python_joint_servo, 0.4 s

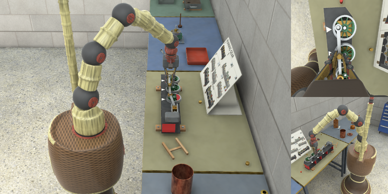R joints -34 18 24 90 0 47 -47, 517 330 140, 0 0 -100, 99 -16 0, 18. Torso joints 233. Base. Camera 135 -1421 1345, 11 80 -59, 99 -14 -1
arm.servo_j([-0.593, 0.322, 0.426, 1.575, 0.007, 0.814, -0.821])
arm.gripper.move(0.018)
torso.move(0.233)
base.move(0.000, 0.000, 0.000)

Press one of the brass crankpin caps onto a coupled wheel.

arm.servo_j([-0.594, 0.315, 0.428, 1.582, 0.006, 0.808, -0.820])
arm.gripper.move(0.028)
